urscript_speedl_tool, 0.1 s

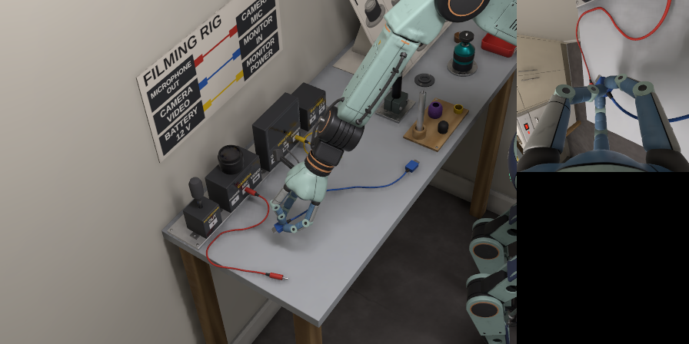R -58 1225 1000, -52 82 -24, 79 57 24, 6, tips 0 -2 139, 15 3 144, -15 3 144. Base. Camera 1309, -7 73 68, 100 9 0

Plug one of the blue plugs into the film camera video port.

speedl(in_tool([0.106, 0.012, 0.005, -0.07, 0.60, 0.92]), a=5)
rq_move(229)
set_thumb([0.000, 0.000, 0.000])
set_index([0.000, 0.000, 0.000])
set_middle([0.000, 0.000, 0.000])
set_base([0.000, 0.000, 0.00])
